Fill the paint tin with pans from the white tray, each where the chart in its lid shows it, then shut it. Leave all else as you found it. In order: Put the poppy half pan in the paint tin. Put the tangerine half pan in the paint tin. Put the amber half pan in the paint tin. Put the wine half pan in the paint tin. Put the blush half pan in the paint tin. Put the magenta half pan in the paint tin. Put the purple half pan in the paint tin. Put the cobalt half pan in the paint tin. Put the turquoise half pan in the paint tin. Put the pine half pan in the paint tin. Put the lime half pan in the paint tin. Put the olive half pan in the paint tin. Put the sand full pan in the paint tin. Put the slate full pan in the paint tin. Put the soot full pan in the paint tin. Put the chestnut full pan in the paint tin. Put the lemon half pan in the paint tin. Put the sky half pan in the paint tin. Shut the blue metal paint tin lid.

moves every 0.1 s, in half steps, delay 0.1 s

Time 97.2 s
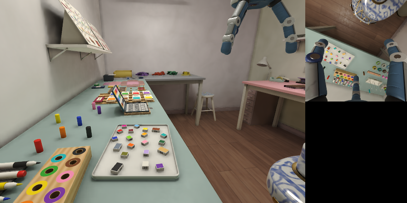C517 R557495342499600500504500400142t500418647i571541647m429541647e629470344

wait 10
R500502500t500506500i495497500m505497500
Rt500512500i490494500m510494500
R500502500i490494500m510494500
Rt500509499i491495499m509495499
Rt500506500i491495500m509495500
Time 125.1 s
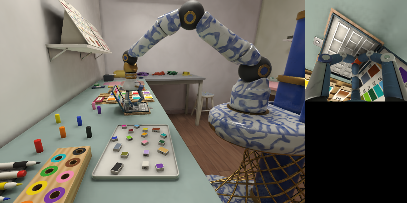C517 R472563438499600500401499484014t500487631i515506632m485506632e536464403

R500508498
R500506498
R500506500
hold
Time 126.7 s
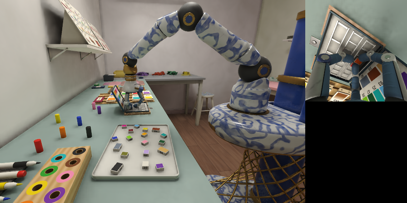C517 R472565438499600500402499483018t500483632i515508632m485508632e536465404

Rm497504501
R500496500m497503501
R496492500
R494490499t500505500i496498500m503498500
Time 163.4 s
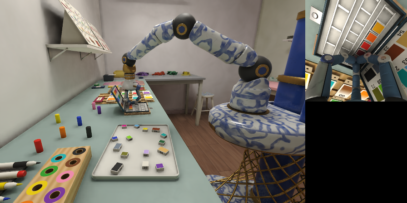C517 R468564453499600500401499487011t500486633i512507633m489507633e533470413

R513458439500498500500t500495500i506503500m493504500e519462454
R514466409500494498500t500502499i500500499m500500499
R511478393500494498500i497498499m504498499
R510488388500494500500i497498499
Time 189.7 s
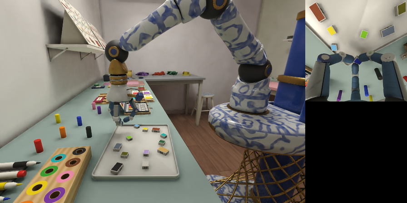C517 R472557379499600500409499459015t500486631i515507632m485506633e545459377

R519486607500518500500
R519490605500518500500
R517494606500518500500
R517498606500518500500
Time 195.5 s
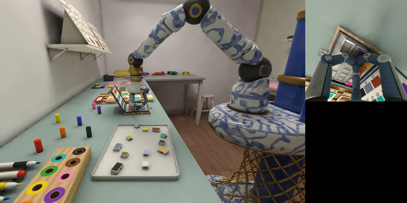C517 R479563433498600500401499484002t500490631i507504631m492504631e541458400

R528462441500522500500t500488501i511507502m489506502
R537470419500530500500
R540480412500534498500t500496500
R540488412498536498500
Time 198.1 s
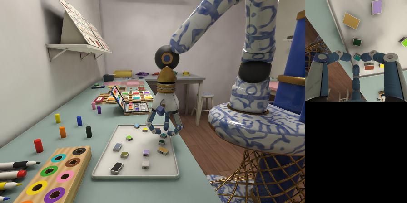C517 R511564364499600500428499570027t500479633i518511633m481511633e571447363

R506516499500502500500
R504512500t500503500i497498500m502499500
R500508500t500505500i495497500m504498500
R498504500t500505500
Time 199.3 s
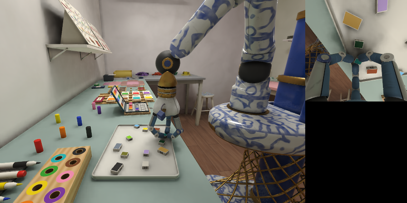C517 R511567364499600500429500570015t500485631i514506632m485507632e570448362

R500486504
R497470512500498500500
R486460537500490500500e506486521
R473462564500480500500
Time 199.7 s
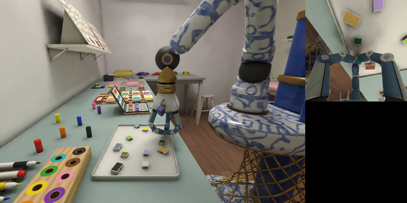C517 R509561369499600500426500567015t500485631i514506632m485507632e571446365

R465468587500472500500
R461476598500468500500
R459482600500464500500
R459488598500462500500
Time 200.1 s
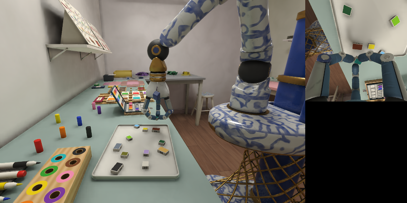C517 R502557386499600499414500551015t500485631i514506632m485507632e566444375

R461490598502462500500
R462494596502462500500
R462496596502462500500
R461498598500462500500e457518542
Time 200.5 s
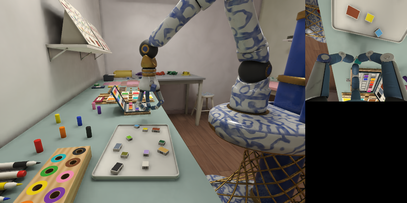C517 R494555407499600500403499525015t500485631i514506632m485507632e557446385

R461502598500464500500
R459504600500464502500
R459508600500466502500
R462512596500468502500
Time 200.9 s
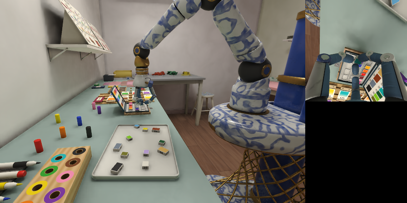C517 R486556428500600499400500499015t500485631i514506632m485507632e548451395

R467518583502474502500
R475520568502482502500
R483520546502490502500
R489520527
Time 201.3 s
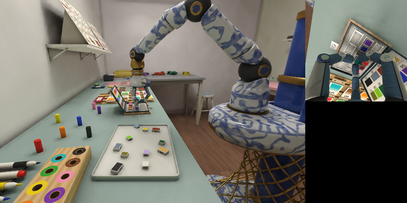C517 R480560442499600500401499485015t500485631i514506632m485507632e541458405

R495514512
R498510504
hold
hold
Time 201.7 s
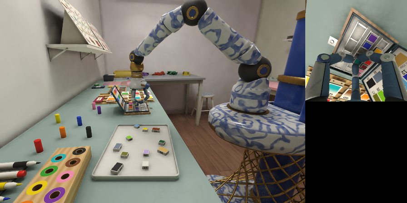C517 R479562444499600500401499485015t500485631i514506632m485507632e540460406

hold
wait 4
R500502500500504500500
R502506498500514500500
R502508498500516500500
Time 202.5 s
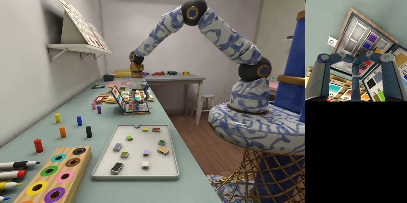C517 R480563444498600500401499489015t500485631i514506632m485507632e540460405

R500508498
R500508500
R500508500
R500506500
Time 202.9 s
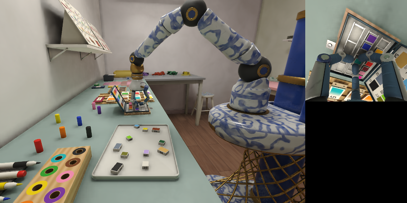C517 R480564443498600500400498493015t500485631i514506632m485507632e539460405

R500504500
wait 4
Rt500499500i497500498m503500498
Rt500497501i500502499m501501499
Rt500496501i502504500m499503500
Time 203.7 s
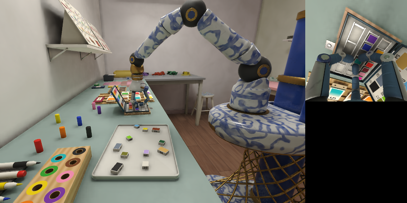C517 R480565443498600500400499493016t500484631i514506632m485507632e539461405

Rt500496502i503504501
Rt500498501m498502501
R500498500m499501501
R498492500
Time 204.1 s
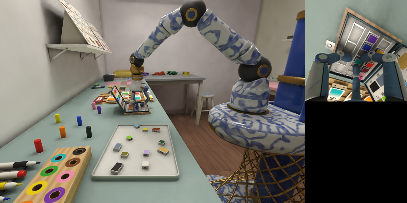C517 R480565443498600500400499493022t500481633i517510633m483510632e539461405

R494488501t500504500i497498500m502499500
R490490501t500505500i495497500m504497500
R490496501t500505500m504497500
Rt500504500i495497500m504497500
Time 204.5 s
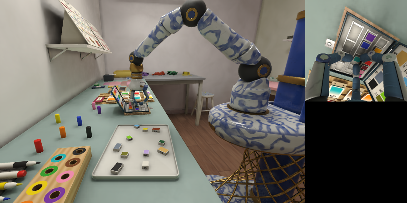C517 R478563444499600500400499493015t500485633i513508633m486508633e539461405

Rt500504500i495497500m505498500
R500500502500502500500t500499500i499499499m501500500
Rt500502499i496498498m504498498
R500502500t500502500i499499500m502499500
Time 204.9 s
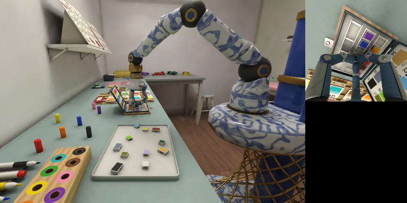C517 R478563444499600500400499494008t500487633i510505633m489507633e538461405

R500502500t500502499i498499499m502498499
R500504500t500503498i496498497m504497497
R500504500t500501500i500501500m500499500
R500506500t500501500i498499499m502499499
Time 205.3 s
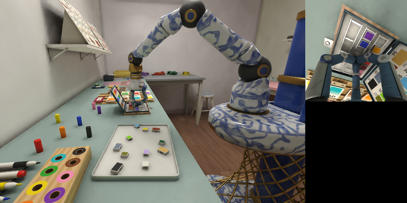C517 R478564444499600500400499494002t500490631i507504631m492504631e538462405

R500508500t500502500i497498499m503499499
R500510500t500500501i501501501m499501501
R500512500t500499502i502501502m499501502
hold
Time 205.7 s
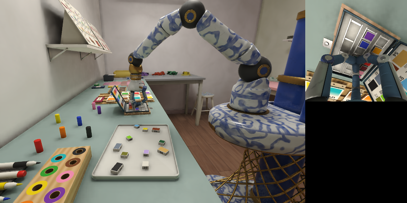C517 R478565444498600500400498494001t500491631i507504631m492504631e538462406

Ri503501503m498502503
Rt500498503
Rt500497503i503502503
R500506500t500494503i506503503m495504503
R500494498t500486503i513507503m489507503
R503480492t500482503i517509502m485509502e507492487
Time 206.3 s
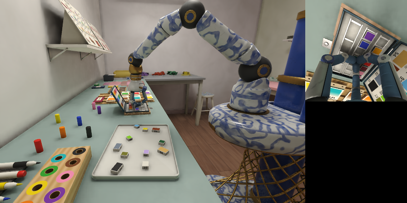C517 R478564444499600500400499494010t500487633i511506633m489507633e538462406

R512468465500504500500t500484501i512507500
R521464436500508500500t500497499i503502499m496502499
R529472415500512500500t500503498i498499499m501499499
R534482403500514498500t500505499m503498499
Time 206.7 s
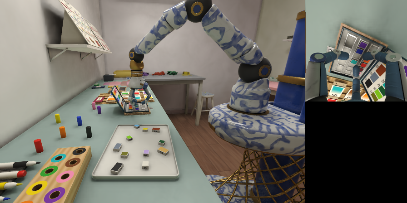C517 R481558432498600500400498499032t500475633i521512633m479512633e544455398

R537488399500514498500t500503499
R535490399500516498500i499499500
R535494399498516498500
R535498399498516498500i499500500e538482448
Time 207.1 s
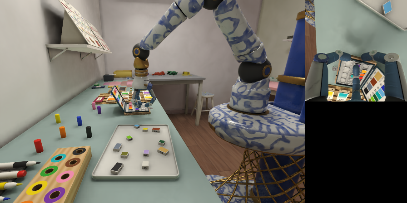C517 R489556411499600501401499510027t500478632i519511633m481511633e553449387

R535500399500518500500
R535502399500518500500
R537502399498518498500
R535504399498516498500
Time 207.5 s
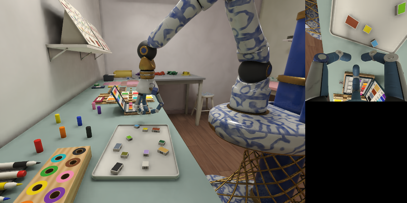C517 R496557390499600500403499523027t500479632i518511633m481511633e561446377

R535506399500516500500
R535510399500516500500
R532512403498514500500
R532514409498512500500
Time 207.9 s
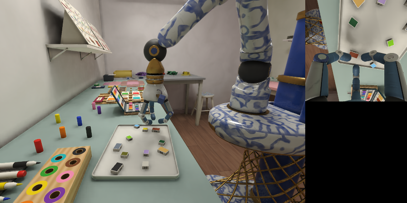C517 R503559369499600500406499534027t500479632i518511633m481511633e568446368

R528514423498510500500e520510460
R523514436500508500500e516510465
R515514455e507510477
R509514475e501508488
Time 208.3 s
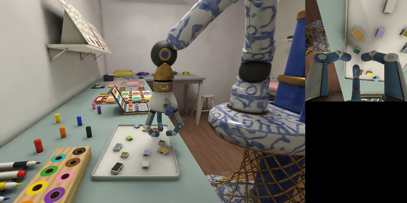C517 R508562356499600501408499539027t500479632i518511633m481511633e571447362

R505510486e499506494
R503506494e496504498
R500504498e496502498
Re498502500
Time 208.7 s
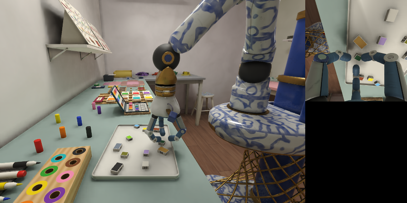C517 R509564354499600500408499539027t500479632i518511633m481511633e571448360

hold
hold
hold
R504506502
R506514503500502498500
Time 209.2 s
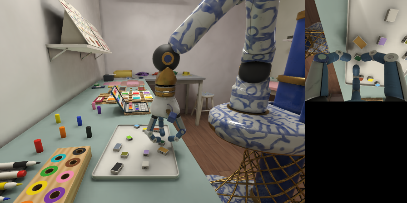C517 R509564354499600500408499539027t500479632i518511633m481511633e571448361

R504514500
R500512500t500502500i498498500m503498500
R500508500t500504500i496497500m505497500
Rt500504500i496497500
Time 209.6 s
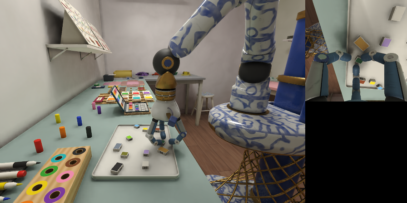C517 R510567354500600500408500540023t500480632i517510633m483510633e569450360

Rt500504500i495498500m505497500
R500500500t500504500i496498500
Ri500500499m501500499
Rt500499500i497499498m503499498
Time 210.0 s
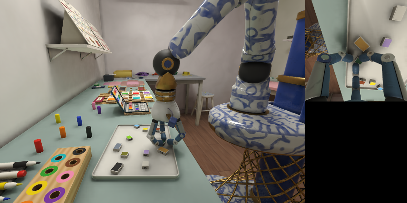C517 R510567354500600500408500540016t500485632i515508634m485507634e569450360

Rt500500498i494498496m506498496
Rm506497496
hold
Ri494498497
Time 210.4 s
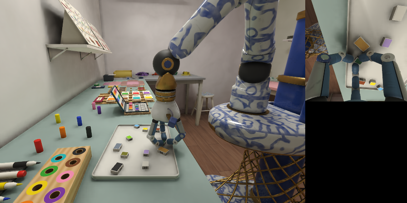C517 R510567354500600500408500540015t500485631i515507633m485506633e569450360

hold
hold
R500484504
R497470512
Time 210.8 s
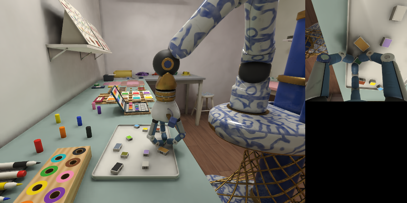C517 R510566354500600500408500540015t500485631i515507633m485505632e570449360

R488462539500496500500
R479464568500490500500
R470470591500486500500
R467476601500484500500
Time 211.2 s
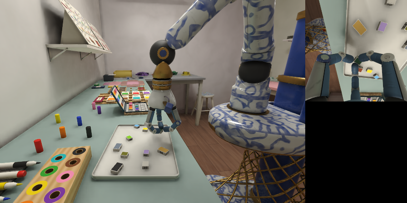C517 R506559366500600500406500534015t500485631i515507633m485505632e569445368

R467482603500482500500e473494541
R467486605500480500500e472498539
R467490605500480500500e468504541
R465492607502480500500e465506543
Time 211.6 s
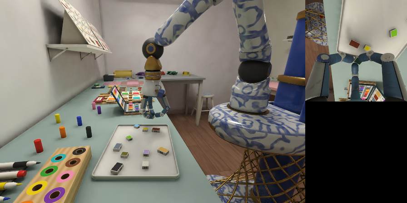C517 R498556391500600499402500519015t500485631i515507633m485505632e563445377

R465494605502480500500e463508542
R467496605500478500500e461512544
R467500607500478500500
R465500607502480502500
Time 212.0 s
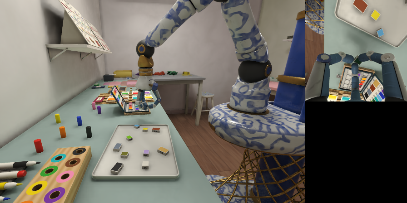C517 R491555413500600500400500504015t500485631i515507633m485505632e555447386

R467502605502482502500
R467504605500482502500
R467510605500482500500
R467514599502484502500
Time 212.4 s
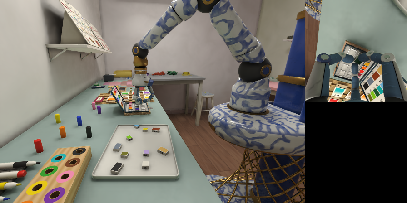C517 R484556432500600500400500492015t500485631i515507633m485505632e546453398

R473518586502488502500
R479518568500492502500
R485518547
R491518527
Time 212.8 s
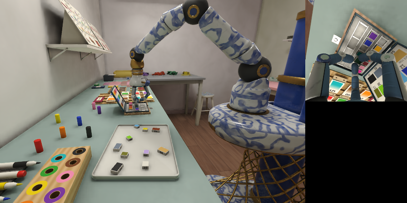C517 R479560448499600500401499485015t500485631i515507633m485505632e540459407

R497514514
R499510506502500500500
hold
hold
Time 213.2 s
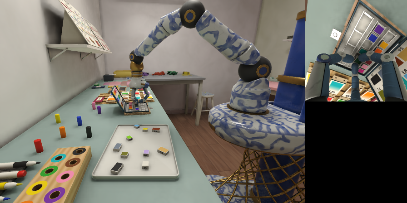C517 R479562449499600500401499485015t500485631i515507633m485505632e539461409

hold
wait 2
R500502498500494500500
R498506498500486500500e496506498
R498510500500486500500
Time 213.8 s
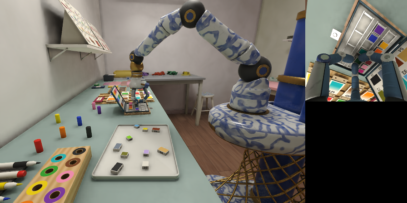C517 R479562449499600500402499483015t500485631i515507633m485505632e538461408

R500510500500492500500
R500508500
R500508500
R500506500
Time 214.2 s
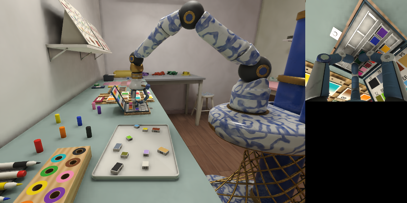C517 R479564449499600500403499478015t500485631i515507633m485505632e538462408

hold
hold
Ri495499497m506500497
Rt500498501i498501498m502502498
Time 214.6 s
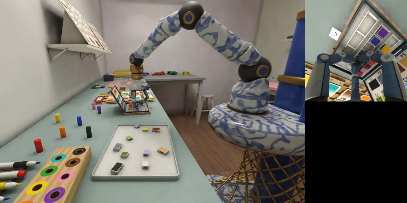C517 R479565449499600500403499478015t500485631i515507633m485505632e538462408

Rt500496502i501502500m499504500
Rt500496502i502503500m498505500
hold
Ri502503501
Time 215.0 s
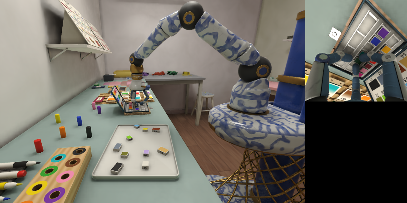C517 R479565449499600500403499478021t500481632i516509632m484509632e538462408

R498496500
R494492499i502502501
R492490499t500506500i496497500m504497500
R492492499t500505500
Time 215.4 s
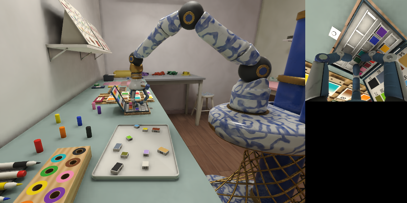C517 R478563449499600500403499478022t500482633i517510633m484510632e538463408

R492496499t500505500
Rt500504500i495497500m504497500
Rt500504500i495497500m504498500
R500502500t500500499i498499499m502499499
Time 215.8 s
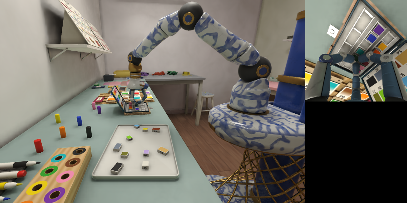C517 R477563448499600500403499478007t500489633i510506633m489506633e537463408

Rt500503498i495497497m505497497
R500502500t500501500i499499500m501500500
R502502500t500503499i497498498m503498498
R502504500t500502499i497498498m503498498
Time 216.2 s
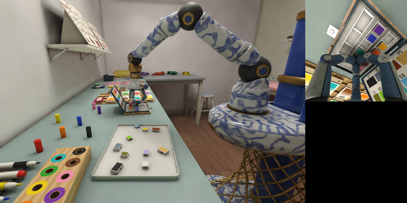C517 R477564448499600500403499478002t500490631i508504631m492505631e537463408

R500506500t500500501i499500500m500500501
R500508500i501501502
R500510500
R500514500i502501502m498501503
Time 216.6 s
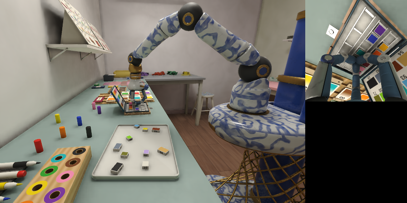C517 R477564449499600500403499478001t500491632i507504631m493504630e537463409

Ri502502502m498502503
R500514500i503502503m497502504
hold
Rt500499502i503502504m497502505
Rm496502505
R500512500t500498502i504502504m496502506
R500506500i504503504m495503506
R500502500t500498502
